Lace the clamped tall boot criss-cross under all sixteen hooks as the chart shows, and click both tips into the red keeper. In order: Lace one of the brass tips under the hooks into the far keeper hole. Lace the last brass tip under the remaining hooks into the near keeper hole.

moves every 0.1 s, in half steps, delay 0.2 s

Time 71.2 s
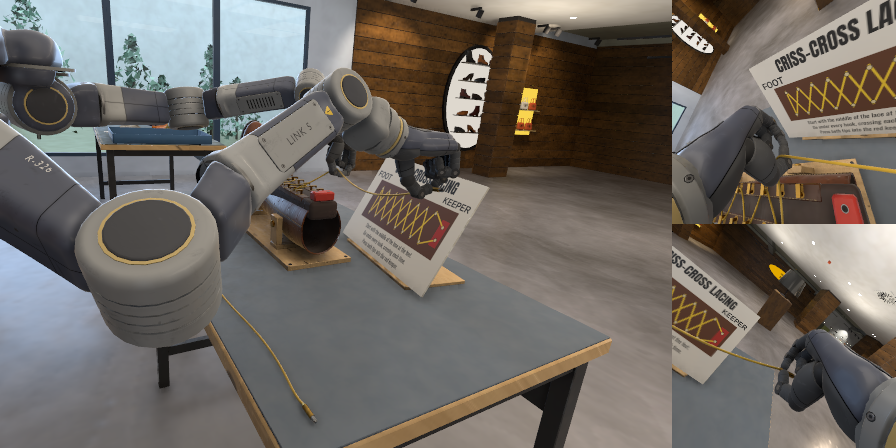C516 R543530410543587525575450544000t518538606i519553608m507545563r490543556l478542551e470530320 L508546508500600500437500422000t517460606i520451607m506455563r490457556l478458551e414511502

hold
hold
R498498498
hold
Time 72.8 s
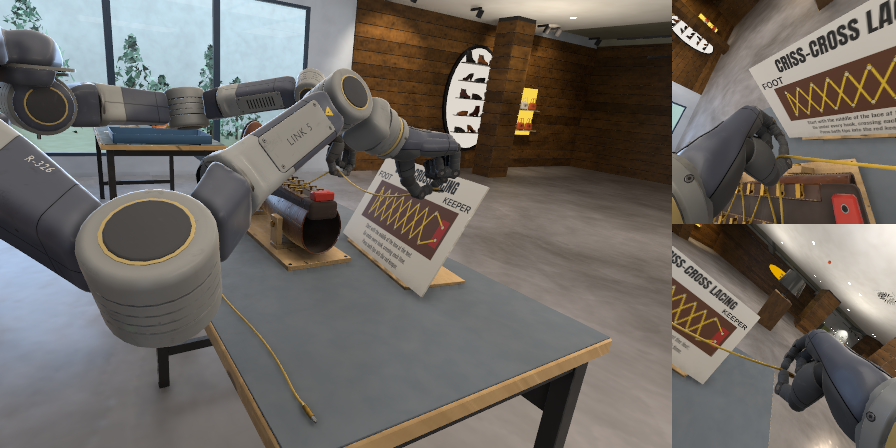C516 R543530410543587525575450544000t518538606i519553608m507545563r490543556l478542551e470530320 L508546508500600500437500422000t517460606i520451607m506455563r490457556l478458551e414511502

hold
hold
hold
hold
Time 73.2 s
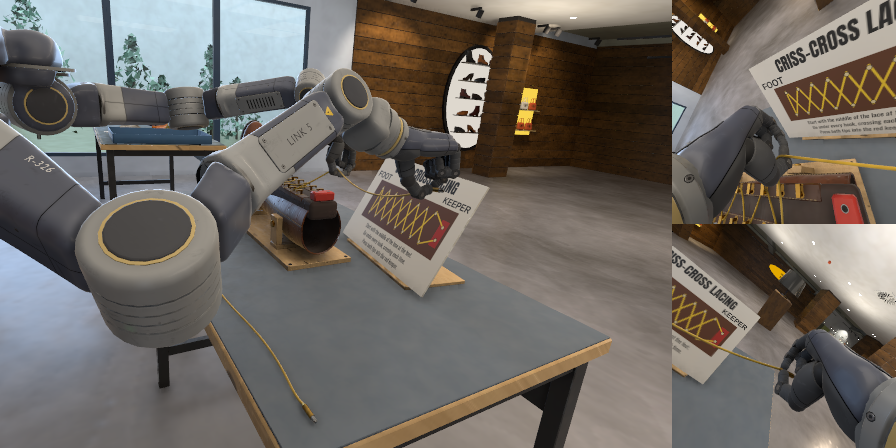C516 R543530410543587525575450544000t518538606i519553608m507545563r490543556l478542551e470530320 L508546508500600500437500422000t517460606i520451607m506455563r490457556l478458551e414511502

hold
hold
hold
hold
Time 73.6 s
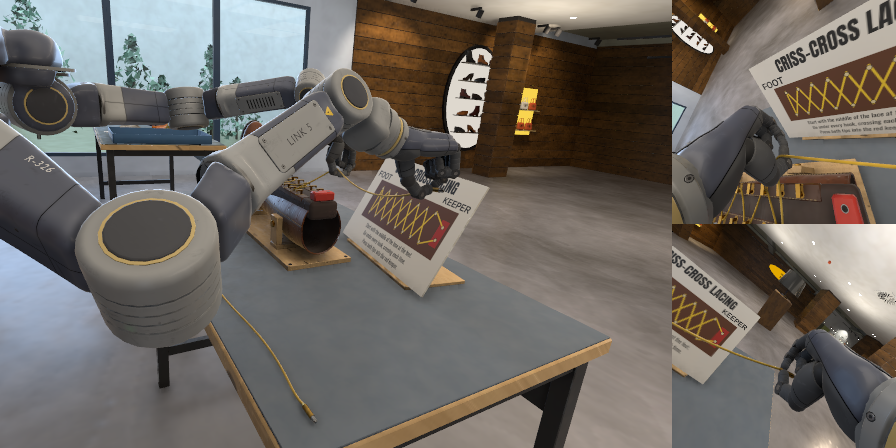C516 R543530410543587525575450544000t518538606i519553608m507545563r490543556l478542551e470530320 L508546508500600500437500422000t517460606i520451607m506455563r490457556l478458551e414511502

hold
hold
hold
hold
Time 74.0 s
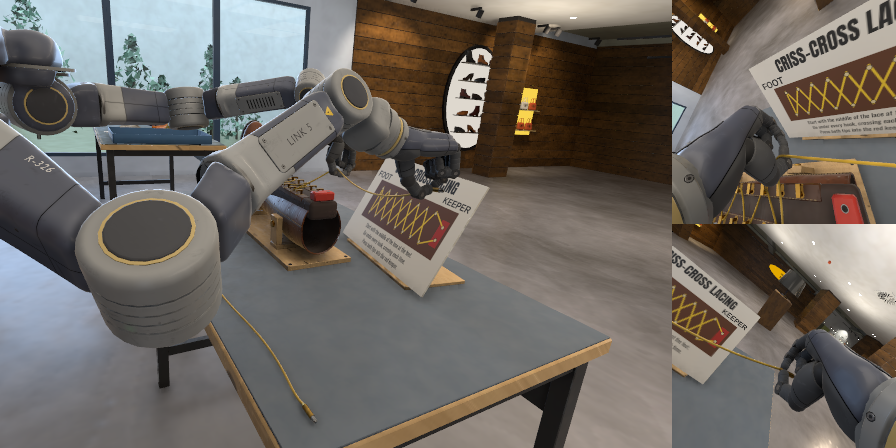C516 R543530410543587525575450544000t518538606i519553608m507545563r490543556l478542551e470530320 L508546508500600500437500422000t517460606i520451607m506455563r490457556l478458551e414511502

hold
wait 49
Rt503519490
hold
hold
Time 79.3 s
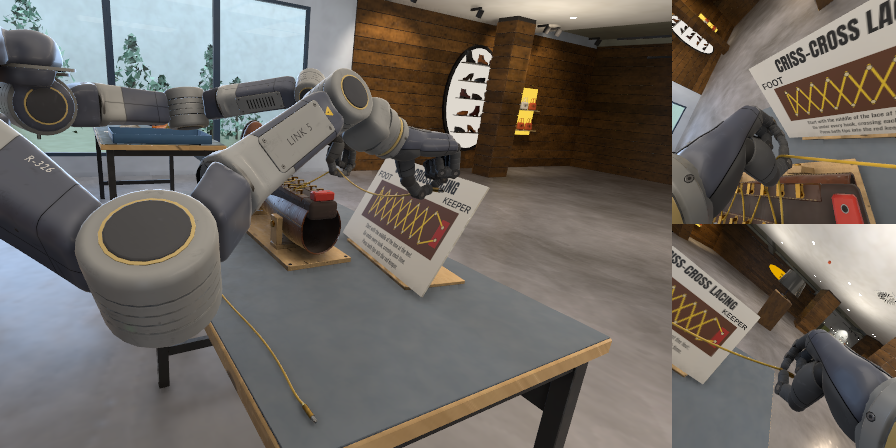C516 R543530410543587525575450544000t518538606i519553608m507545563r490543556l478542551e470530320 L508546508500600500437500422000t517460606i520451607m506455563r490457556l478458551e414511502

hold
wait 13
R496500500 L501536506
R496502504 L503574512e504534498
R499502512 L505586510e504540496
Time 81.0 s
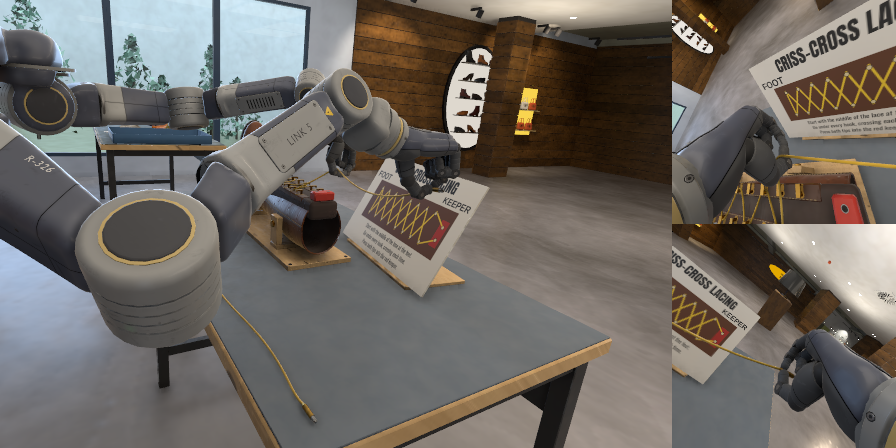C516 R543530410543587525575450544000t518538606i519553608m507545563r490543556l478542551e470530320 L508546508501600500437501422000t517460606i520451607m506455563r490457556l478458551e414513502

R503500514e505492511 L506572499e507534493
R514498500e504490504 L512542477
R524498483 L520508460
R527498473 L525490449
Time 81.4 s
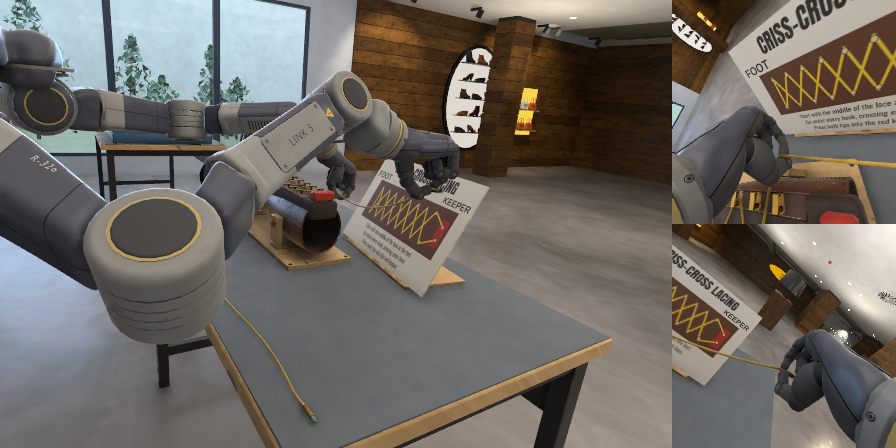C516 R544531412543587525575450545000t518538606i519553608m507545563r490543556l478542551e471529321 L509562510500600500437500422000t517460606i520451607m506455563r490457556l478458551e414519501

R527496475 L526482445
R524488481 L522476447
R521480490 L521470449e535478466
R517476494 L520460445500506500500e529472469
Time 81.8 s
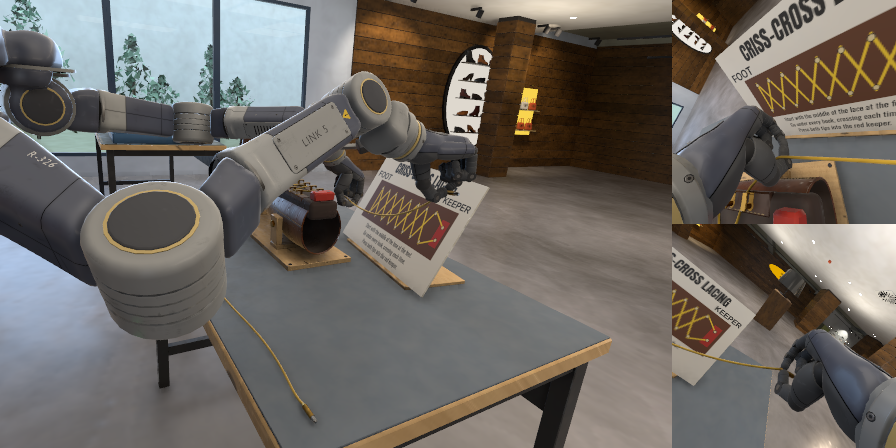C516 R550531408543587525575451544000t518538606i519553608m507545563r490543556l478542551e471528320 L515562500500600500437500422000t517460606i520451607m506455563r490457556l478458551e420519496

R517476494 L515454438500512500500
R516476496 L506456429500522500500
R514476498 L496466422500528500500
R512474503 L484476427500532500500
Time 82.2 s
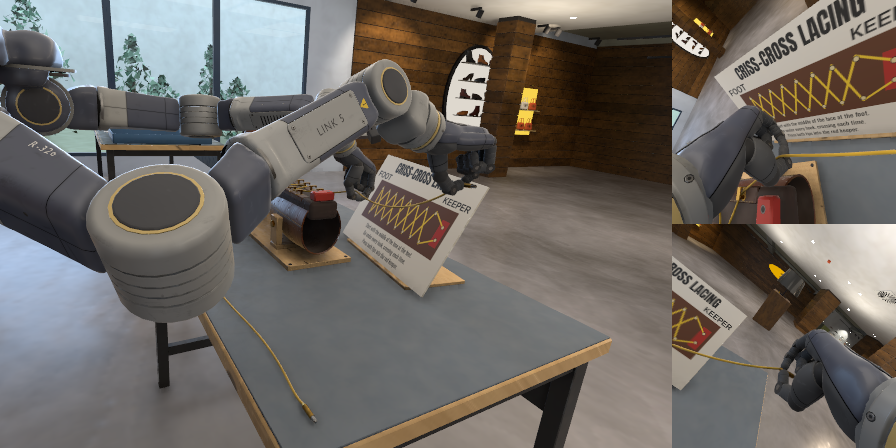C516 R555526407543587525575451544000t518538606i519553608m507545563r490543556l478542551e472525321 L520554488500600500434500425000t517460606i520451607m506455563r490457556l478458551e426514490

R511478507 L477486438500532500500
R507486509 L480494460500524500500e491498511
R505494508 L487498477498516500500
L495498492498508500500
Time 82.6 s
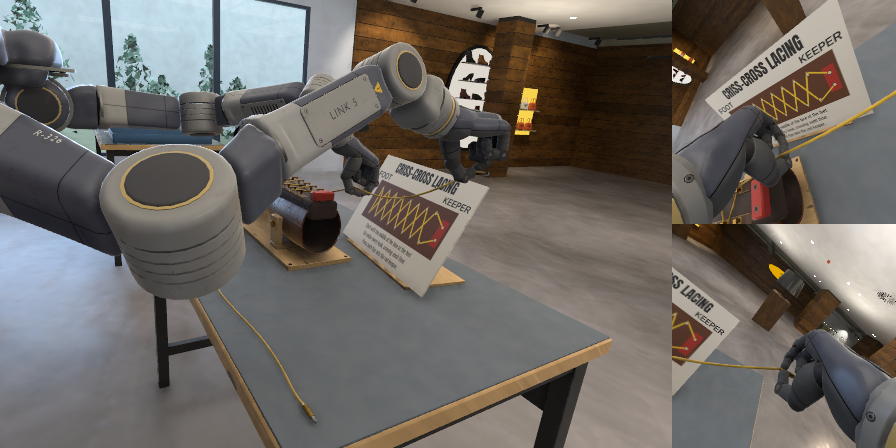C516 R558522407543587525575451544000t518538606i519553608m507545563r490543556l478542551e473521324 L518549472500600501418501442000t517460606i520451607m506455563r490457556l478458551e425513491

hold
R498498500
hold
hold
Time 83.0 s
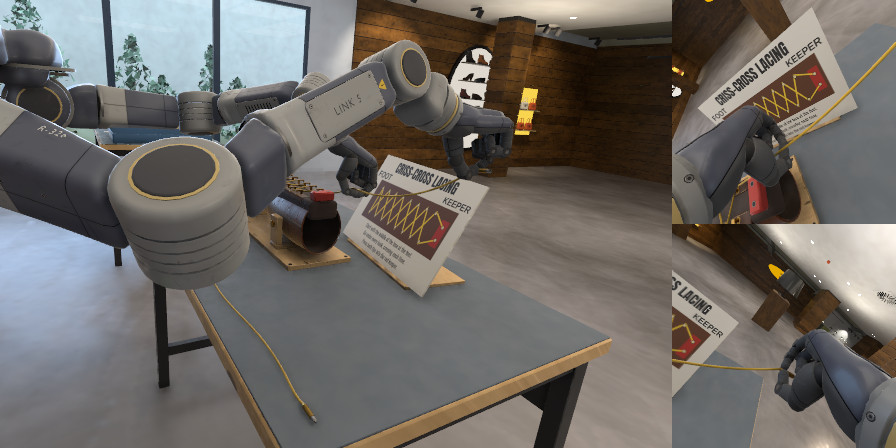C516 R559521408543587525575450544000t518538606i519553608m507545563r490543556l478542551e474520325 L517549469500600500414500448000t517460606i520451607m506455563r490457556l478458551e424513492

hold
R496498500 L496498500
hold
R496498500
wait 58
Lt503480486i504517485m500500501r500500501l500500501
Lt501494496i501501495m500502503r500500503l501501503
Lt499515502i497480500m500500506r500502508l501502507
Lt498524501i497477500m500500506r500502505l500501504
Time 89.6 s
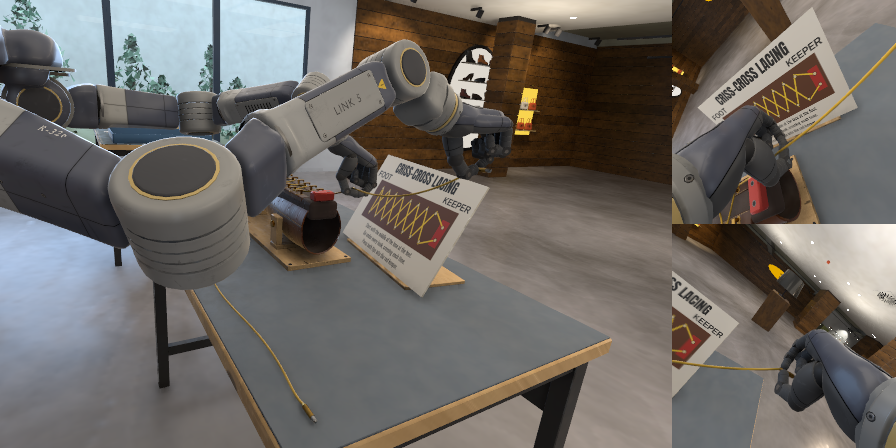C516 R559521408543587525575450544000t518538606i519553608m507545563r490543556l478542551e474520326 L516549469500600500414500448000t517460606i520451607m506455563r490457556l478458551e424513492

Li496477502m500500506r500501502
Lt499512500m500500505r500500502l500500502
Lm500500504l500500502
Lt501501500
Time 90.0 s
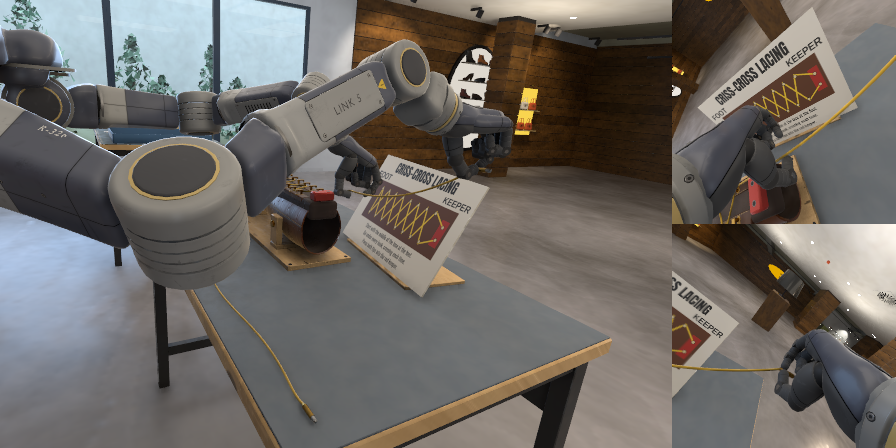C516 R559521408543587525575450544000t518538606i519553608m507545563r490543556l478542551e474520326 L516549469500600500414500448023t516480607i517428607m506456570r490459562l478460556e424513492

Lr500500502l500500501
L498496500
hold
L498496498l500501501
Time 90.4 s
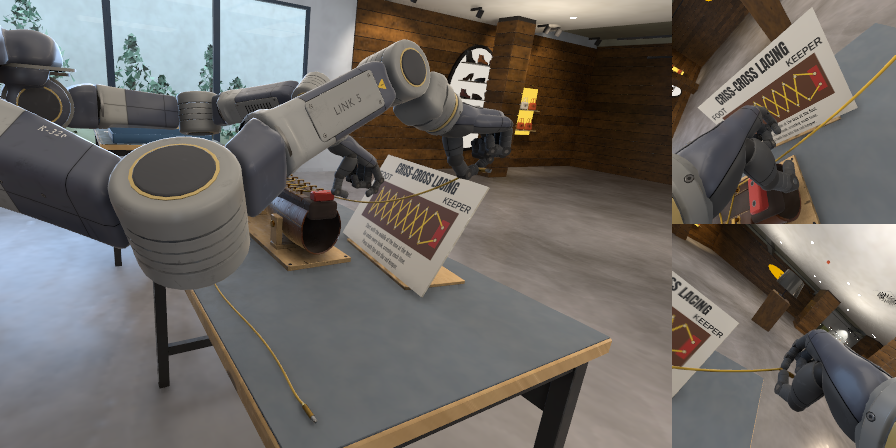C516 R559521408543587525575450544000t518538606i519553608m507545563r490543556l478542551e474520326 L516549469500600500414500448029t516483607i516423608m506456574r490459565l478460558e424513492

L496496498
Ll501501501
L498496500
L498494500
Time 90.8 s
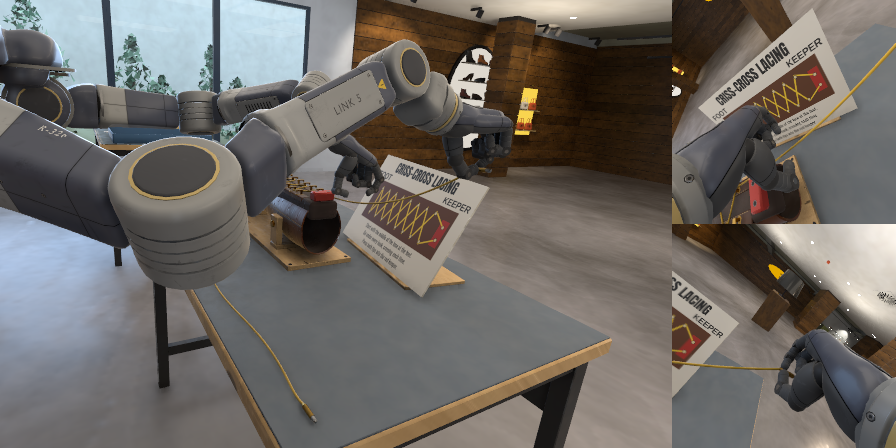C516 R559521408543587525575450544000t518538606i519553608m507545563r490543556l478542551e474520326 L516548469500600500414500448029t517483607i516423608m506456574r490459566l478461559e424512492

L498486500
L498476500
L498462498
L496450498
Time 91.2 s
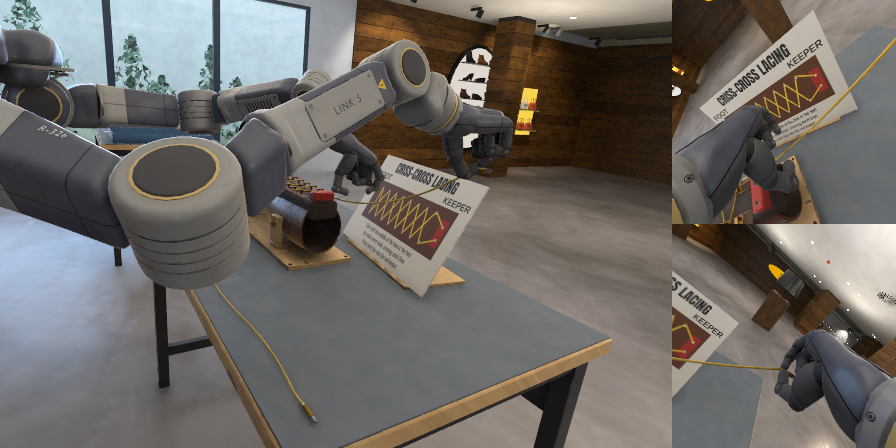C516 R559521408543587525575450544000t518538606i519553608m507545563r490543556l478542551e474520326 L516547469500600500414500448029t517483607i516423608m506456574r490459566l479461560e424512492

L488442503502502498500t499498499i500501499
L475438513502506498500t500492498i501507498m500500499r500500499l500499499
R489500511508498503500 L452450525501512494500t500496500i500503500m500501500r500501500l500499500e462484540
R475504531519496512500e501514508 L428476540503520490500t501494499i501505499m500500499l500500499e429508572
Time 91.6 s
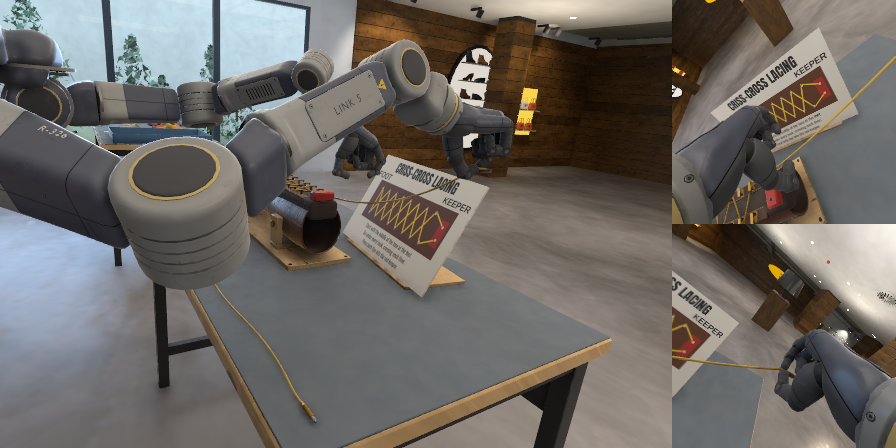C516 R559521408543587525575450544000t518538606i519553608m507545563r490543556l478542551e474520326 L516537469501600501414501449028t516483607i516423608m506456574r490459566l479461560e425507492

R465508546528496519500e499518512 L415496547505526487500t501487496i502512496m500500497r500500498l500500498e406530577
R461508550530496519500 L411504550503526488500t500501500i500503500m500500501r499500500l500501500e401538571
R463512548530494521500 L411506548503526488500t501495499i501506499m500500499r500499498l500500499e394546560
R465512548530494521500 L411504548505526487500t500508502i499493503m500500502r500500502l500500501e389548548
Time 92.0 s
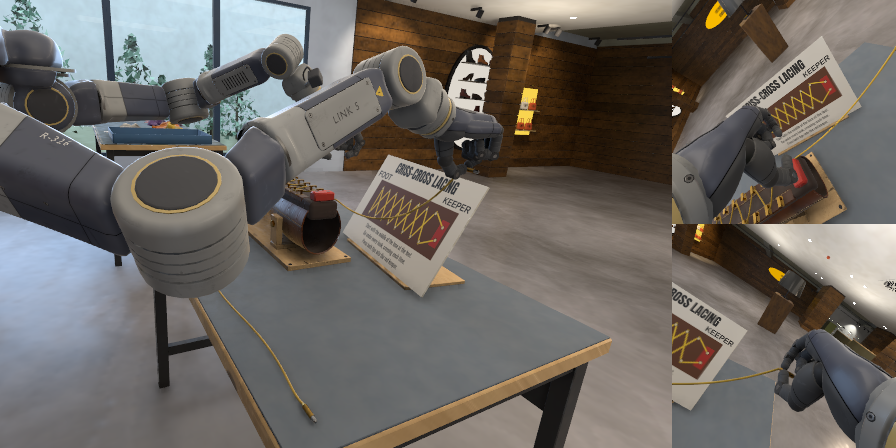C516 R555522414535586537578451540000t518538606i519553608m507545563r490543556l478542551e474523326 L502530477508600503408508461014t517473605i517432605m506456573r490460565l479461559e410508505

R465512546530496521500 L415504549503526488500l500500501e389550534
R463512546530496519500 L421508553503528488500e393556520
R465512546530494519500 L430514556501530490500e398556509
R465512548532494521500 L440516559499530492500e413556497
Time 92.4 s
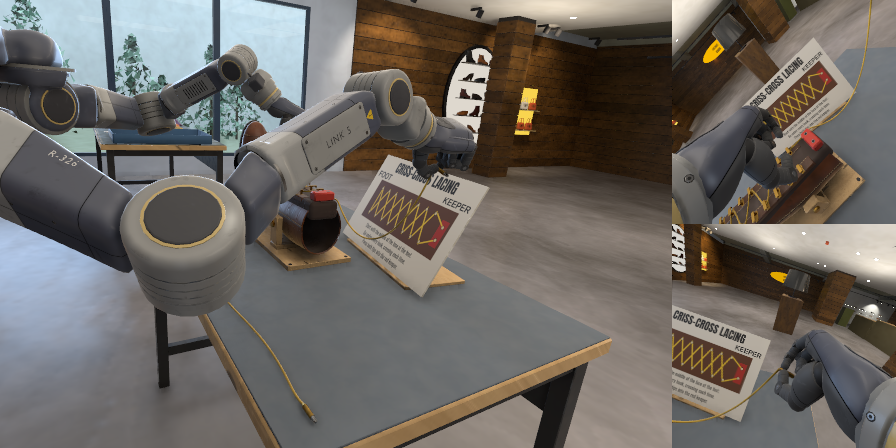C516 R546524426520580557584456532000t518538606i519553608m507545563r490543556l478542551e473530330 L484532488518598504404519480018t517476606i517430607m506457574r490460566l479461559e385518515

R465512548530494521500 L446516560499532492500
R465514548530496519500 L448516560499534492500
R465512548530496519500 L448516562499534490500
R465512546530494521500 L448516562499532490500
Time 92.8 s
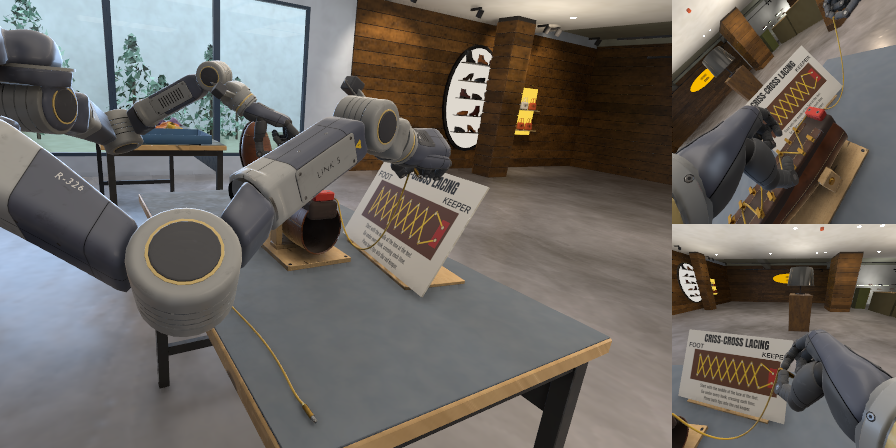C516 R538527437506566575589463526000t518538606i519553608m507545563r490543556l478542551e471538334 L470535500526597499403526502021t517479606i517428608m506457574r490460566l478461559e365531515

R465514548532494521500 L453516553499528492500
R463516548530496519500 L464512540501524494500e489510495
R463514548530496519500e483532526 L479506524502516496500
R465512546532496521500
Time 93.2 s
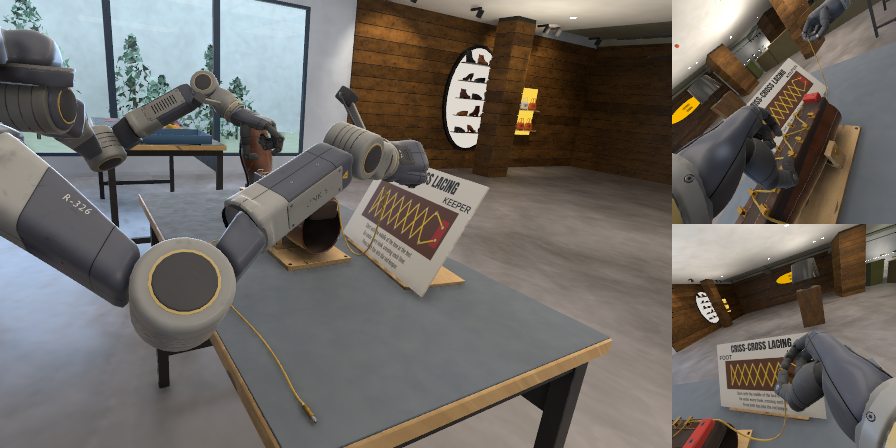C516 R530529449494547588593471522000t518538606i519553608m507545563r490543556l478542551e467547340 L460539513532594491409533524021t517479606i517428608m506457574r490460566l478461559e357540511

R465514546530494521500 L498498498
R463516548530494519500
R463514550530496519500t503523483i505479482
R461514550530496521500
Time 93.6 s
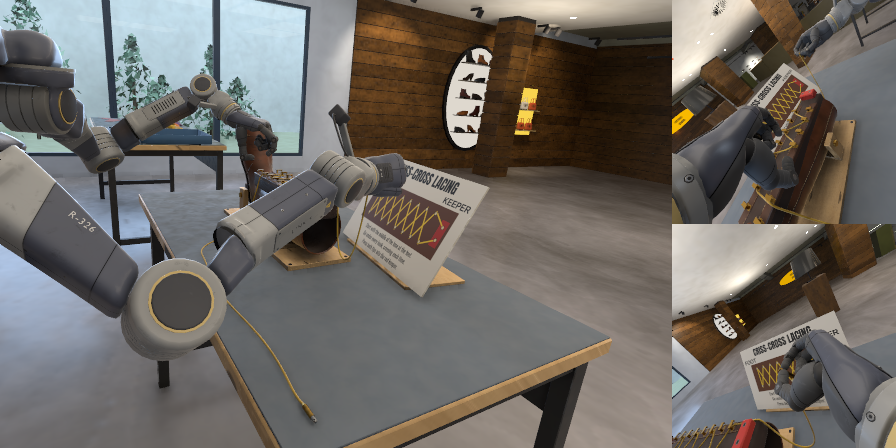C516 R522532460485525596596482520000t518538606i519553608m507545563r490543556l478542551e463554346 L457540517533594489411535531021t517479606i517428608m506457574r490460566l478461559e356541511

R461514548532496521500 L498498498
R463514546532496521500
R459518549524496516500
R448526558513498509500
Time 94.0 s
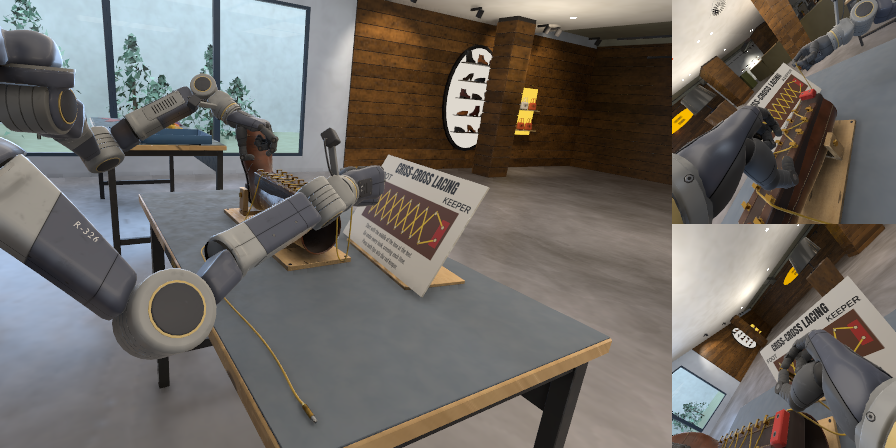C516 R514534472479499598598492521000t518539606i519553608m507545563r490543556l478542551e456561355 L457540517533594489411535531021t517479606i517428608m506457574r490460566l478461559e356541511

R448526556506500503500
R460520543
R476510523
hold
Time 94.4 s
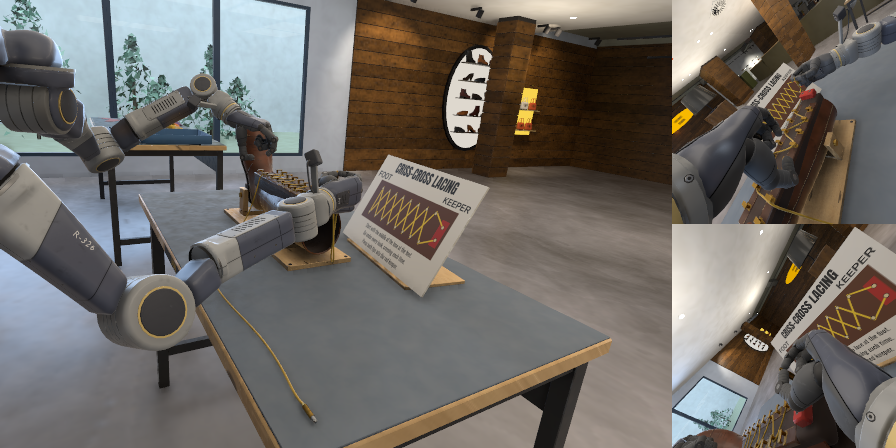C516 R504539484478486597598498522000t518539606i519553609m507545563r490543556l478542551e446567367 L457540517533594489411535531021t517479606i517428608m506457574r490460566l478461559e356541511

R496498498
hold
hold
hold
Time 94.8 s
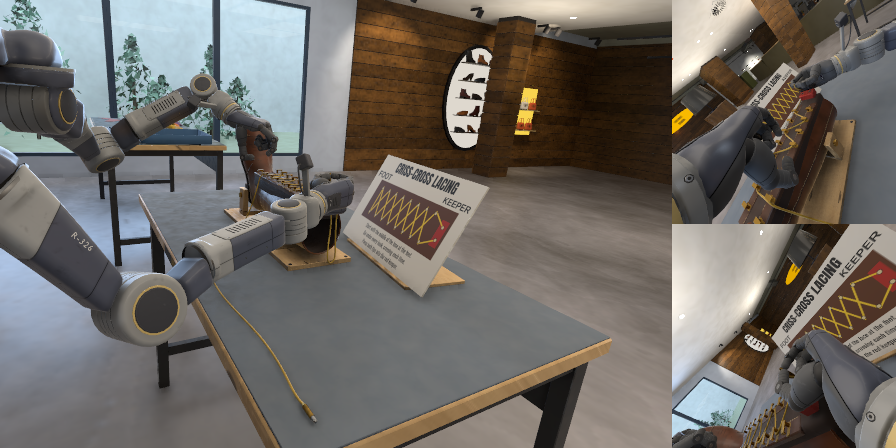C516 R501541487479485597598498521000t518539606i519553609m507545563r490543556l478542551e443567370 L457540517533594489411534531021t517479606i517428608m506457574r490460566l478461559e356541511

R500496496
R499494494 L500498496
hold
R499496494
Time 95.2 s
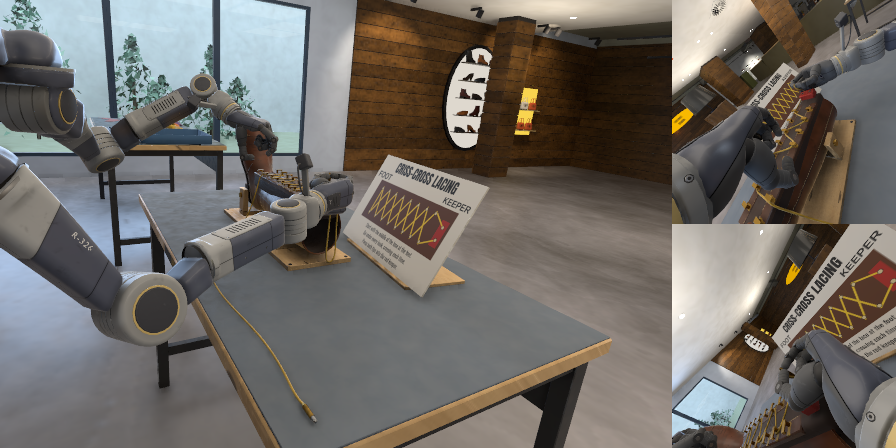C516 R501541487478485597598498521000t518539606i519553609m507545563r490543556l478542551e443567370 L457540517533594489411535531021t517479606i517428608m506457574r490460566l478461559e356541511

hold
hold
hold
hold
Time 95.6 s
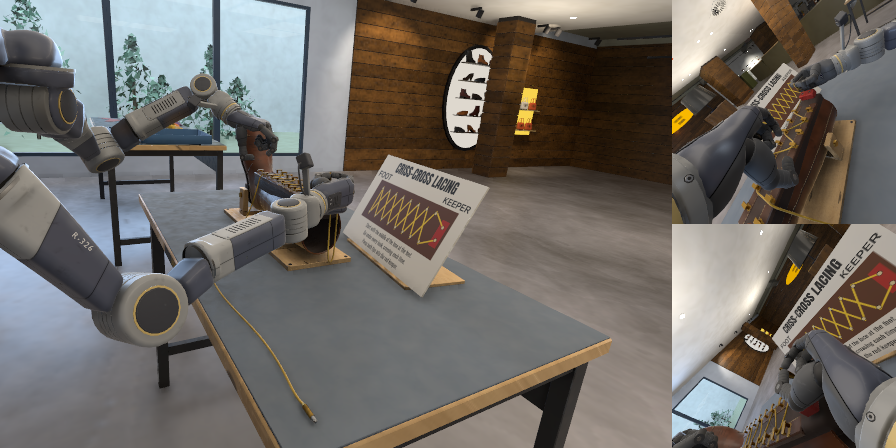C516 R501541487478485597598497521000t518539606i519553609m507545563r490543556l478542551e443567370 L457540517533594489411535531021t517479606i517428608m506457574r490460566l478461559e356541511

hold
hold
hold
hold
hold
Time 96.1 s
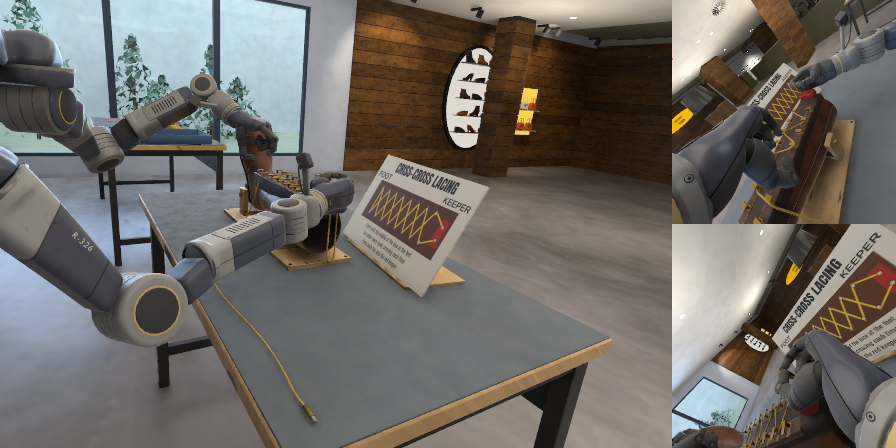C516 R501541487478485597598497522000t518539606i519553609m507545563r490543556l478542551e443567370 L457540517533594489411535531021t517479606i517428608m506457574r490460566l478461559e356541511

hold
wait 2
R496502496502500504500
R493504495503500506500
R493506495
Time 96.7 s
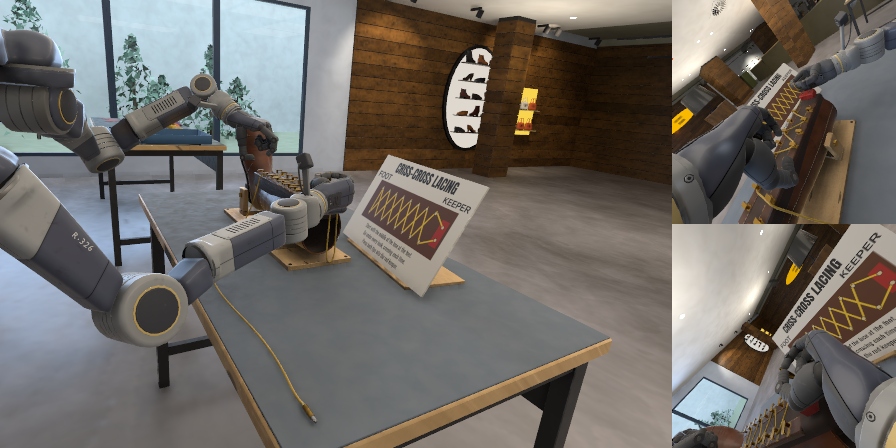C516 R501541487478485597598498521000t518539606i519553609m507545563r490543556l478542551e443567370 L457540517533594489411535531021t517479606i517428608m506457574r490460566l478461559e356541511

R498504496500500502500
R498508496498500500500
R500508496496500498500
R500508496494500499500
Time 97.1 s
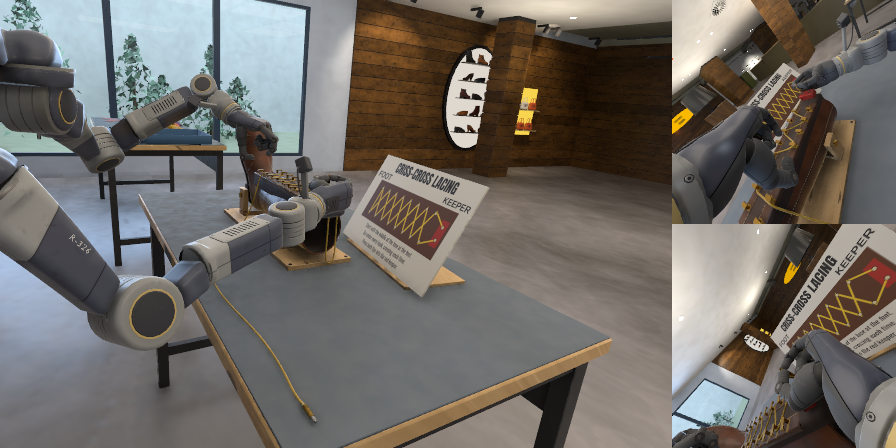C516 R500542486479484596598500522000t518539606i519553609m507545563r490543556l478542551e442568369 L457540517533594489411535531021t517479606i517428608m506457574r490460566l478461559e356541511

R498510496492500499500e532486478
R500514496492500499500e526488481
R500518496494500501500t504523483i506477481
R500520496
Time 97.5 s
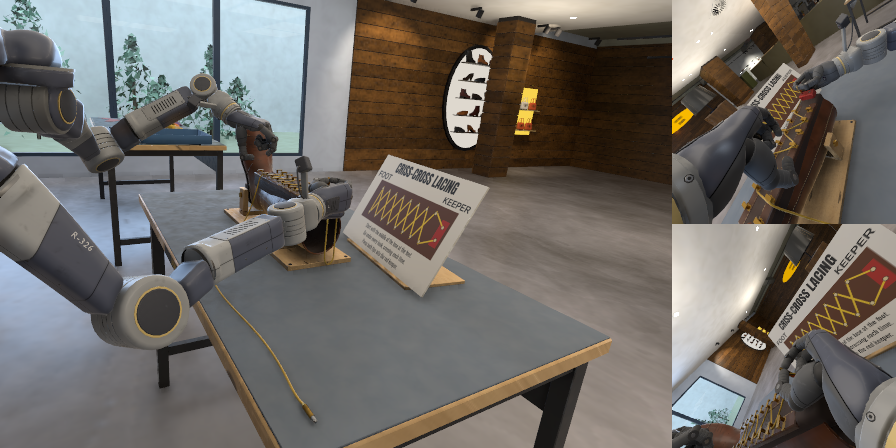C516 R500544486479488597598500522000t518539606i519553609m507545563r490543556l478542551e446567366 L457539517533594489411535531021t517479606i517428608m506457574r490460566l478461559e356541511

R498522496
hold
hold
R498512496
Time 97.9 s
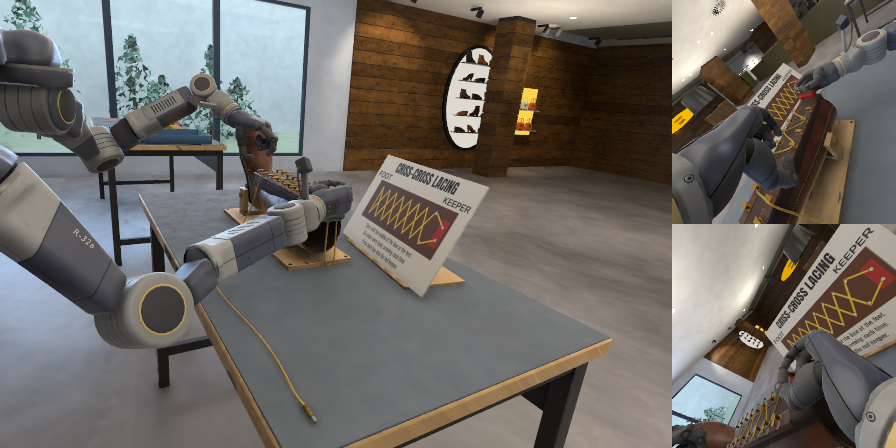C516 R501546486479490597598500522000t519539606i519553609m507545563r490543556l478542551e446567366 L457540517533594489411535531021t517479606i517428608m506457574r490460566l478461559e356541511

hold
hold
R498508496t502517488i504484487m500500502r500499502l501500501
R498504496t500504496i501498495m500499507r500498506l501498505
R498502496t499494501i499508499l500499505
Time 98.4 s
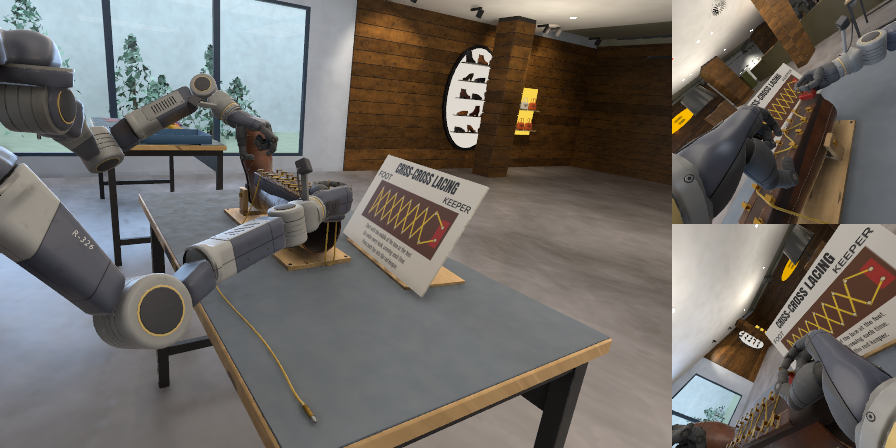C516 R501546486478490597598500522000t519539606i519553609m507545563r490543556l478542551e446567366 L457539516533594489411535531021t517479606i517428608m506457574r490460566l478461559e356541511

R498500496t499492500i499509499m500500508r500499507l501498506
R498496496t499491501i499509500m500500506
R498492496t499496500i499503500r500499503l501499503 L498498496
R500490486m499500504r500500501
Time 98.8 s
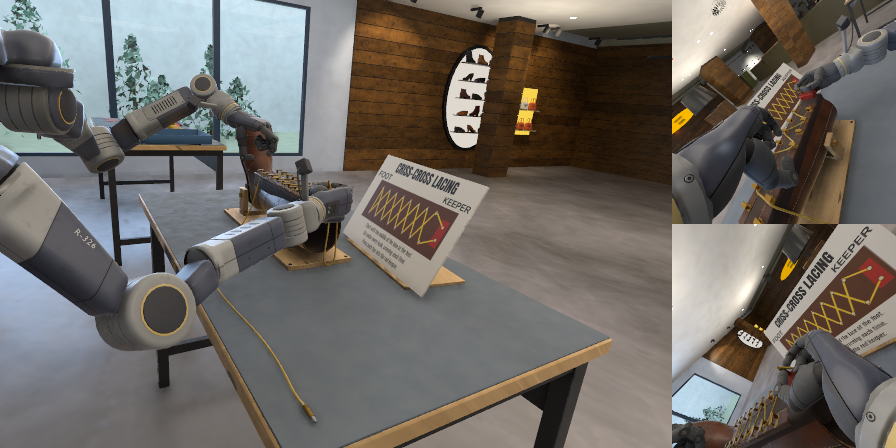C516 R501546486479491597598501522002t518534606i518560607m507544570r490541563l478540556e447566365 L457540517533594489411535531021t517479606i517428608m506457574r490460566l478461559e356541511

R503488474t500501500i500499501
R507482457m500500501e535482448
R508474447t500499500i500501500m500500499e560458425
R511476449496498496500e580424419
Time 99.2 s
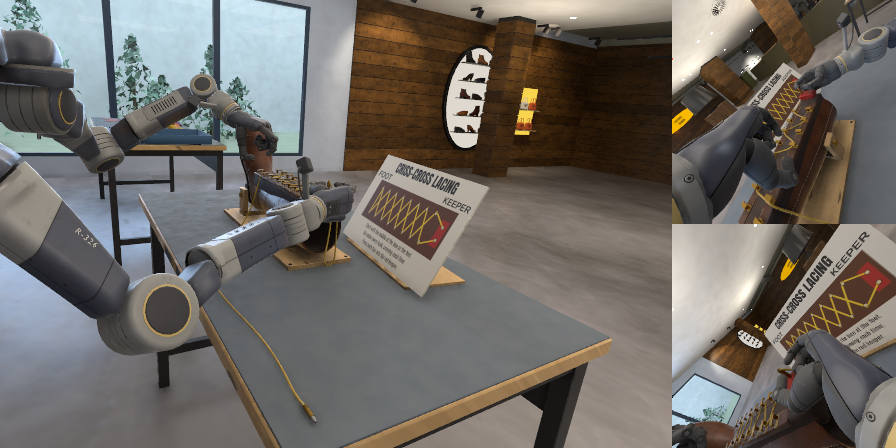C516 R501545484479491597598501521008t517531606i518563608m506543576r490540566l479539559e450565361 L457540517533594489411535531021t517479606i517428608m506457574r490460566l478461559e356541511

R513486456489496495500e575410430
R518494460485498496500e554418446
R516492462483498496500
R516492460483496494500
